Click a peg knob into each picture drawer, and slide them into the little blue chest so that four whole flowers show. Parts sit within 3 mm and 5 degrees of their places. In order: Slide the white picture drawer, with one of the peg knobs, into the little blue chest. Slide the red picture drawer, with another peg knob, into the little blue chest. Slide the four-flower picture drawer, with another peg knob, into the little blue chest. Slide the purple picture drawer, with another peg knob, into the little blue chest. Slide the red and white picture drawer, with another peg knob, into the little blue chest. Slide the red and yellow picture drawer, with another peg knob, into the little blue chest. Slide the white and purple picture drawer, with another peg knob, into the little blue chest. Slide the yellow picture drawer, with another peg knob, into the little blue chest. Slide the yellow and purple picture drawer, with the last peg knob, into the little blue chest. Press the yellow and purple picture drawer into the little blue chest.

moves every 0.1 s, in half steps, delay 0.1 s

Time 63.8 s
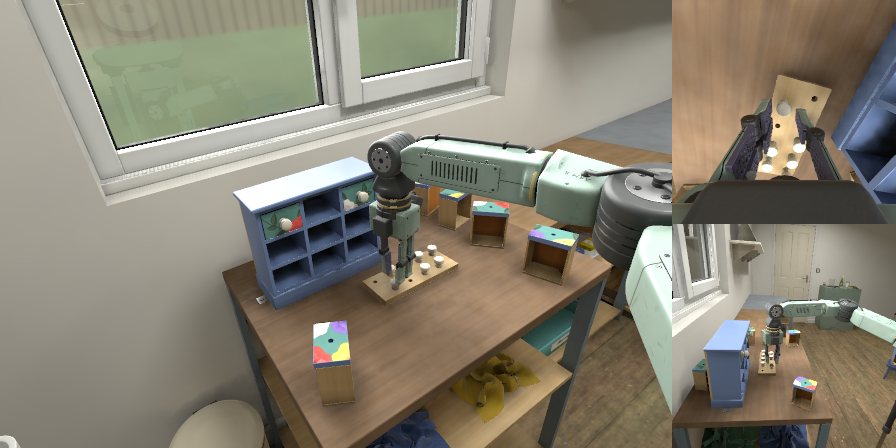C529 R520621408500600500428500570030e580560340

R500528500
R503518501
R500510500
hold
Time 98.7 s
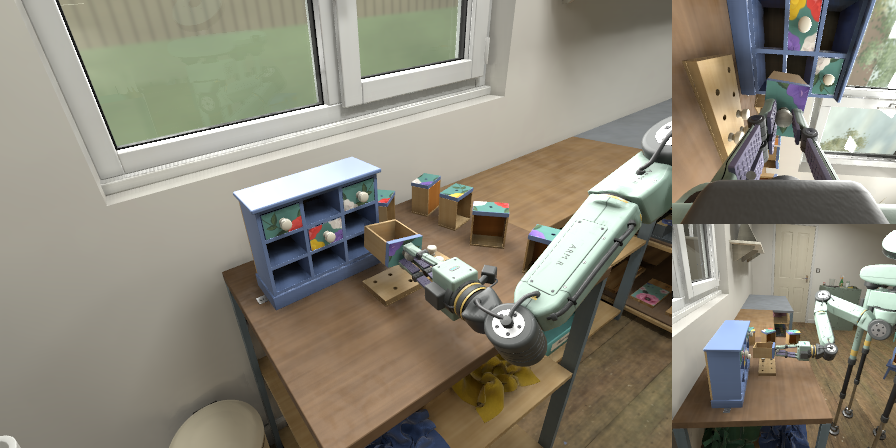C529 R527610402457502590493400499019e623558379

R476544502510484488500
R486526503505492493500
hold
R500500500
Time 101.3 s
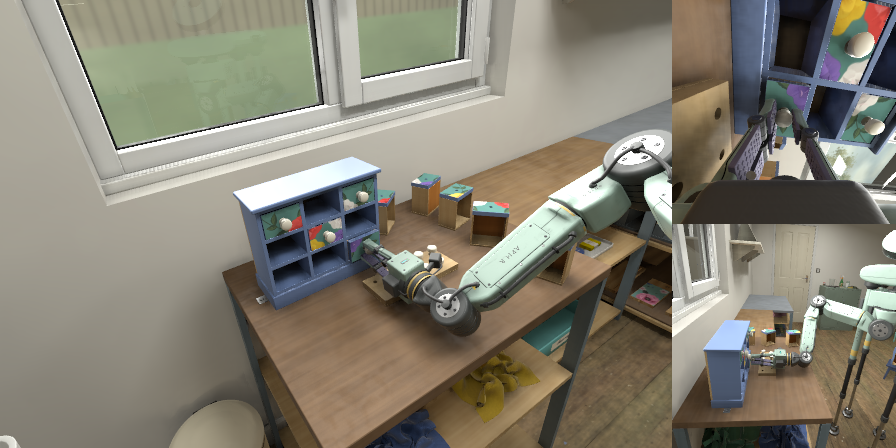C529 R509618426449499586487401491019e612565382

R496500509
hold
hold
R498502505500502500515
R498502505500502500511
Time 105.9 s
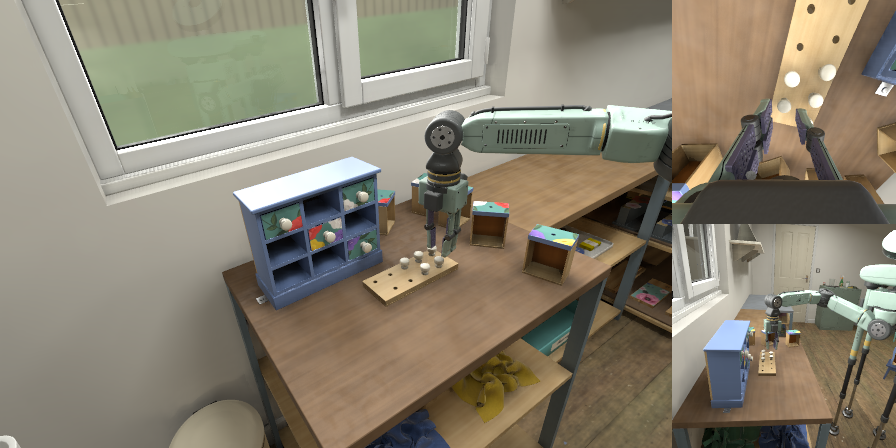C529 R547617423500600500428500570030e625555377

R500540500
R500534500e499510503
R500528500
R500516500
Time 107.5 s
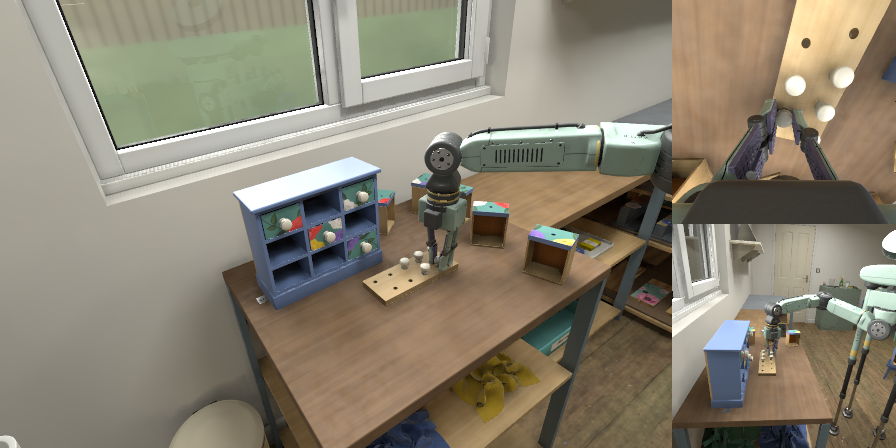C529 R547626424500600500428500569019e626560378

hold
R500492500
R500480500
R500464500
R504452503
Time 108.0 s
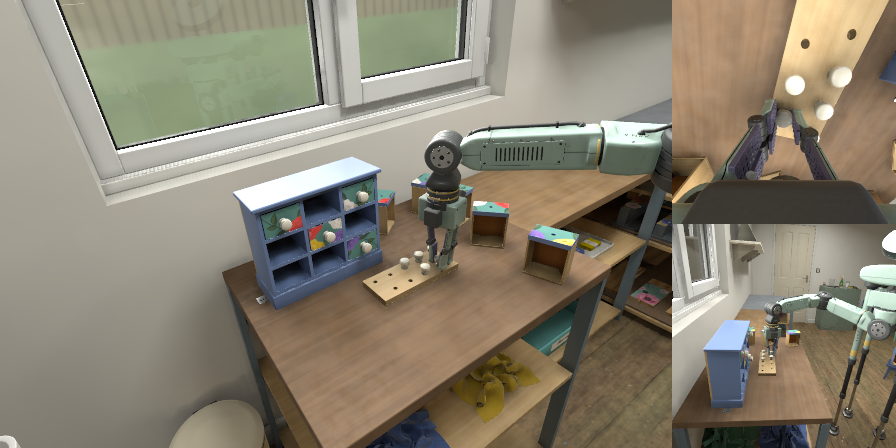C529 R547624424499600500428499569019e626558378

R524442515e506468490
R543438529
R564436543
R575438551
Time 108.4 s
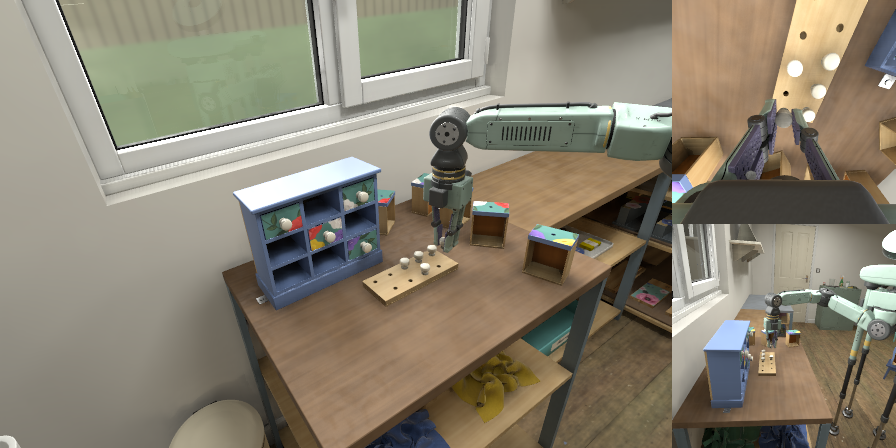C529 R552613426500600500428499569019e627554376

R582442556
R584448559e513484491
R585456561e507482492
R579464560501502497500
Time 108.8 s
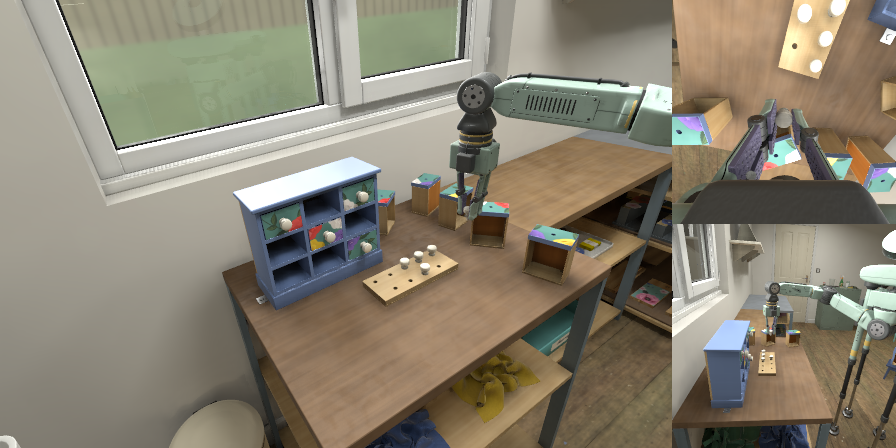C529 R568601438499600500428499569019e632551374

R567476553
R552484542
R531494524
hold
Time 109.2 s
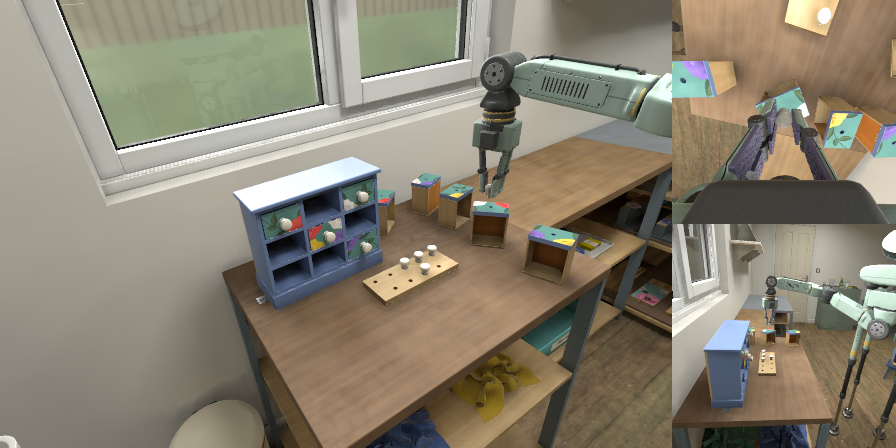C529 R582596448500600500428500570019e631550374

hold
hold
R501512502
R501522502
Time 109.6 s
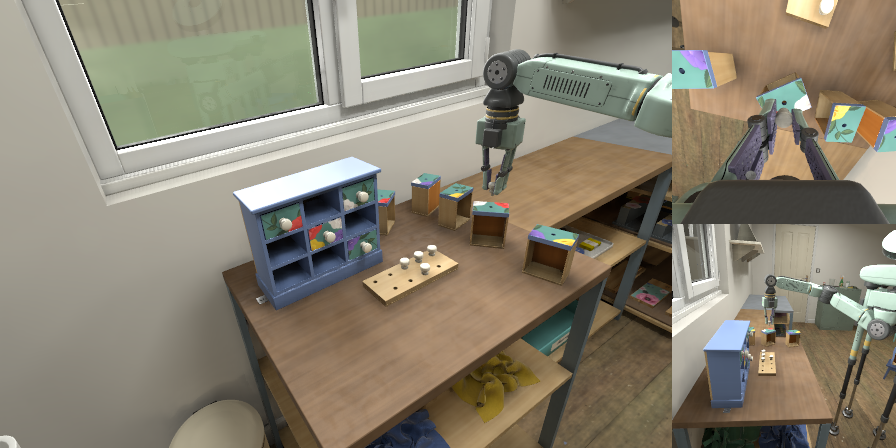C529 R584595450500600500428500570019e631550374

R501530502
R500528500e507508501
R500526500e506506499
R500524500e504506500
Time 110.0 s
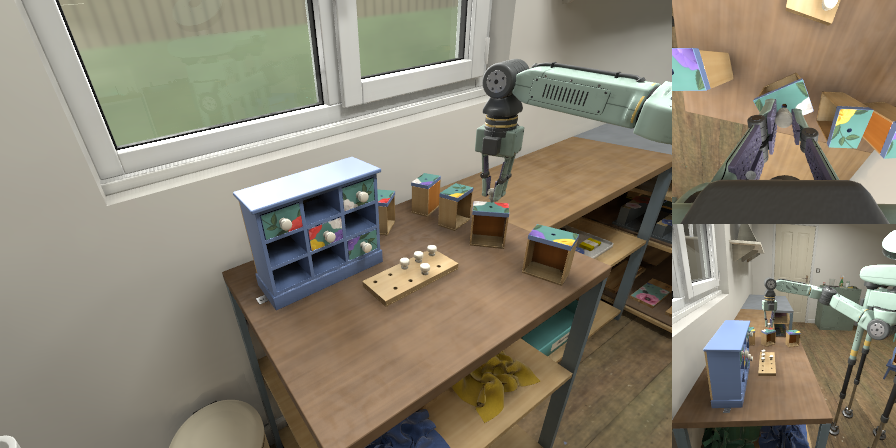C529 R584600450500600500428500570019e632553374

R500520500
R498516501
R500516500
R500514500
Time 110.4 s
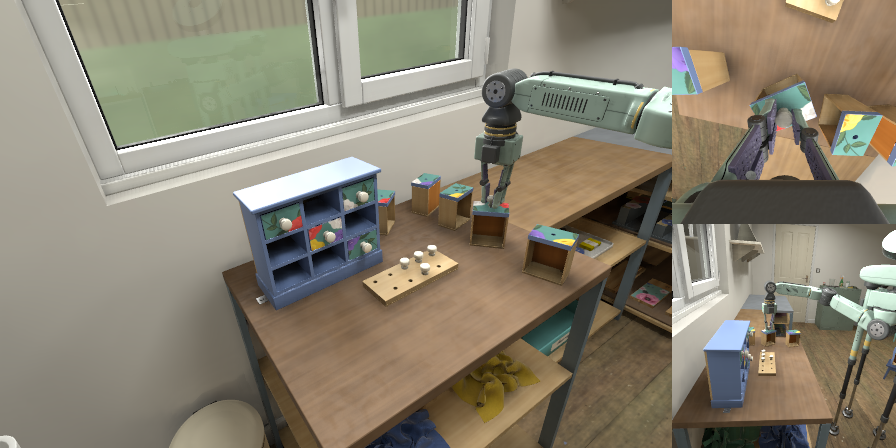C529 R584605450500600500428500570019e633554375

R500510500
R500508500
R500502500
R500496500
R500486500
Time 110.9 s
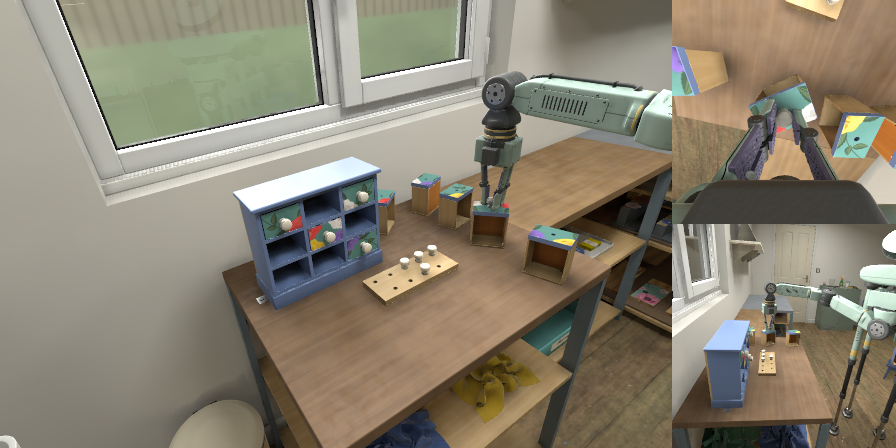C529 R584605450500600500428500570019e633555375

R500476500
R500472500
R500476500
R500484500
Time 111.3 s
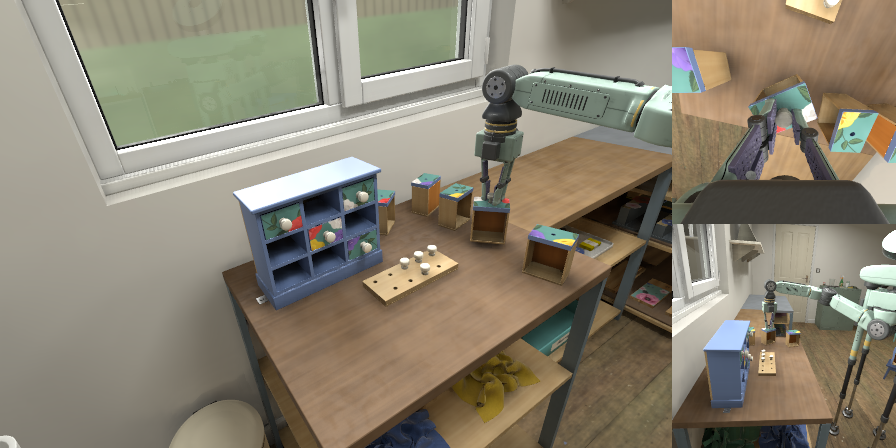C529 R584602450500600500428500570019e632553375

hold
R500498500
hold
R499498498501502502500
R490488494500508504500
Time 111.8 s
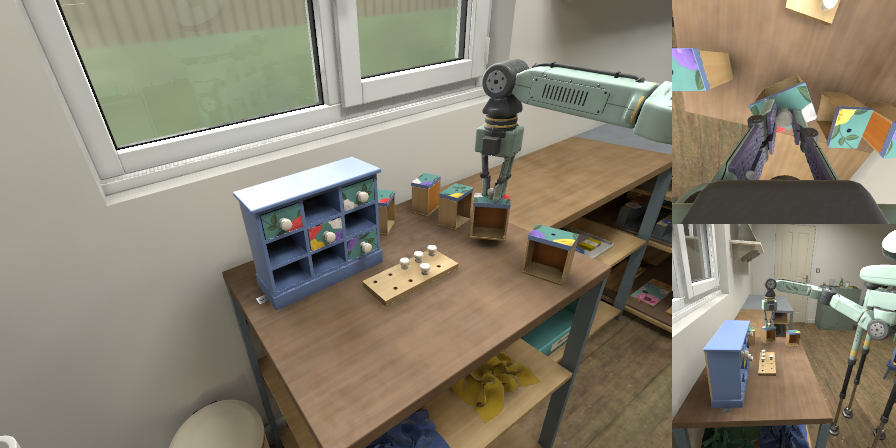C529 R584600450500600500428500570019e632553374

R479478486500516509500e507484492
R467466477502524512500
R458458468501528515500
R452452465500532518500
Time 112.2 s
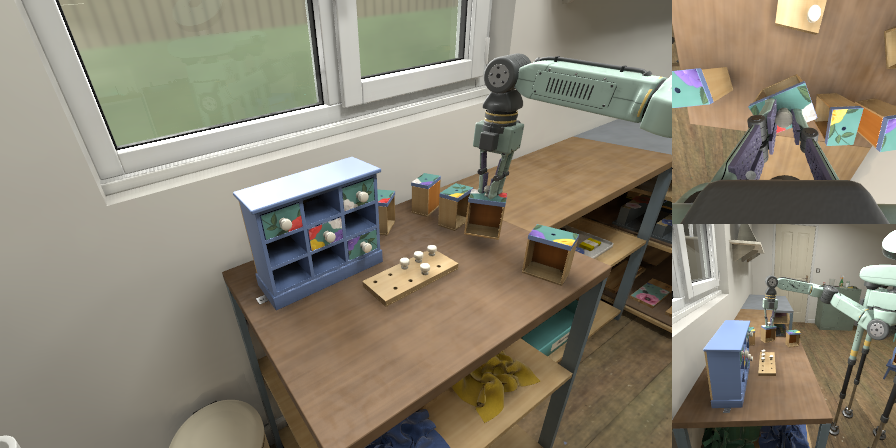C529 R580596447495600501436496577019e634550373

R444446459500534521500
R440442455500536521500
R436440453501534520500e515492490
R432438450501534520500e513492491
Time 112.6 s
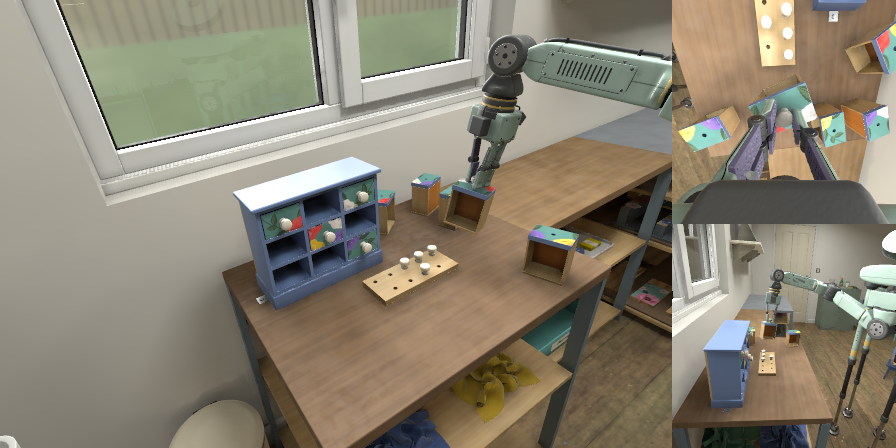C529 R569585439482598505458488590019e637546370

R431438446500534521500e510504497
R432440445501534522500e508502498
R430444445501534522500e504512503
R432446445501532522500e501506502
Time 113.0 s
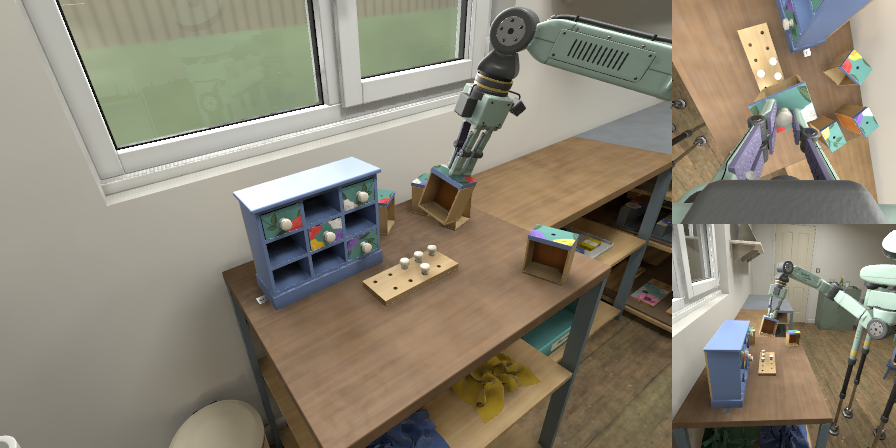C529 R555572428471595512483482597019e640546369

R430450442502532524500e503492494
R436458444502532524500e504494495
R436464444502532526500e502508504
R438474447501530527500e504508503
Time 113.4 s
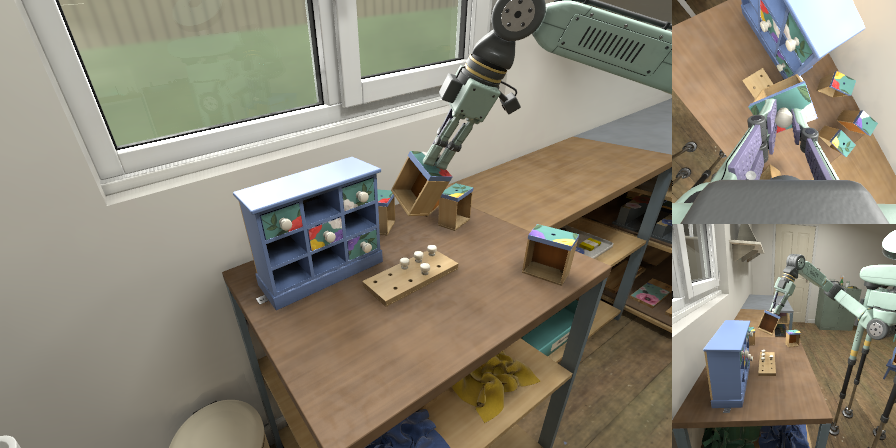C529 R541562416460589522510480597019e640545368

R441482450501528527500e504496495
R444490451503528528500e509492491
R448500453504528529500e508496494
R451510456504526529500e502518508
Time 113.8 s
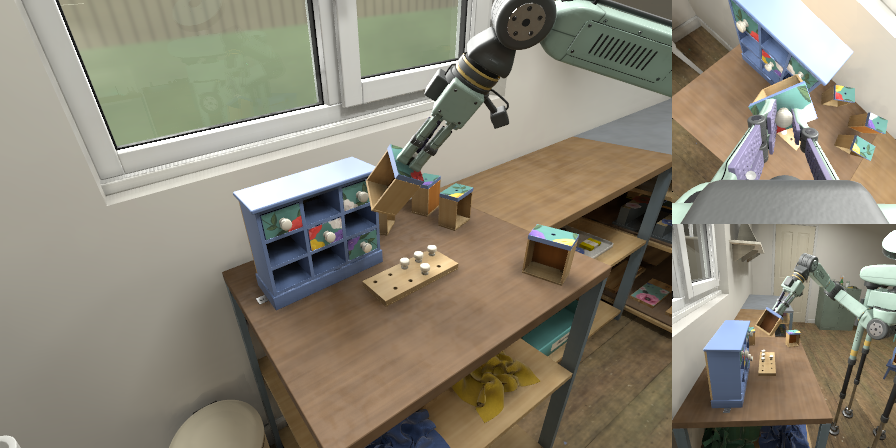C529 R528558406450580534534482592019e640545368

R456516460504526529500e499528514
R458522464504526532500
R462528468505526531500
R469532471506524533500
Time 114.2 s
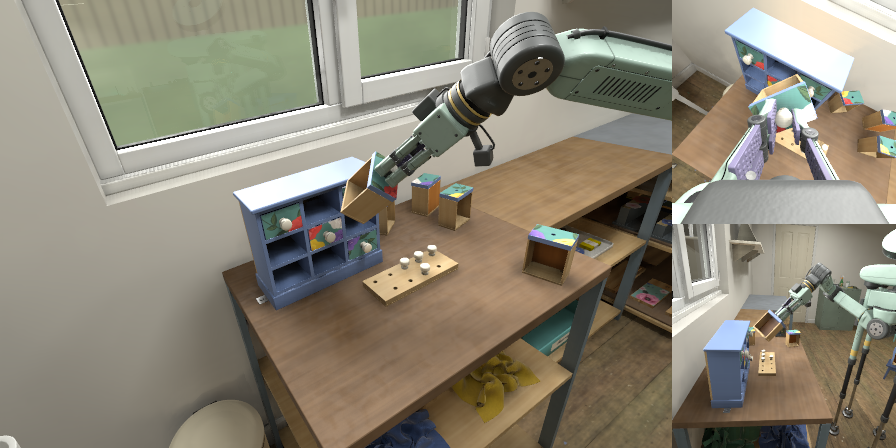C529 R519561398442566547554488583019e640548369

R474536473506522533500
R479540477505520534500
R481542481507520535500
R481542485507520535500
